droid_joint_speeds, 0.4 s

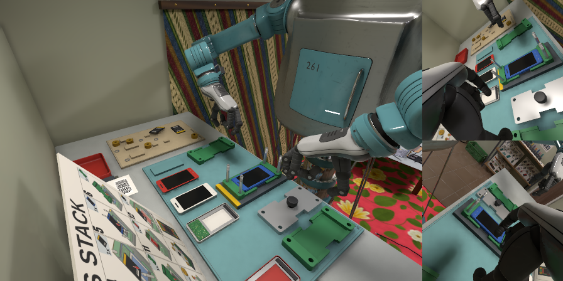R joints 57 51 -61 117 89 -66 -38, 380 -134 126, 0 1 -100, -4 100 1, 38, tips 16 10 115, 15 83 115, 6 44 74. L joints 36 43 -27 119 73 -84 -23, 414 171 151, 0 0 -100, -33 94 0, 40, tips 15 -9 116, 15 -84 117, 6 -43 74. Torso joints 321. Base. Camera 752 323 443, -49 -70 -52, -82 57 0

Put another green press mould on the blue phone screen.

[-0.37, 0.23, 0.01, -0.35, 0.18, 0.18, -0.84, 0.66, 0.000, 0.011, 0.000, 0.000, -0.007, 0.004, 0.000, 0.001, -0.003, 0.00, 0.00, 0.00, 0.00, 0.00, 0.00, 0.00, 0.59, 0.000, 0.000, 0.000, 0.000, 0.000, 0.000, 0.000, 0.000, 0.000, 0.000, 0.000, 0.000, 0.000]
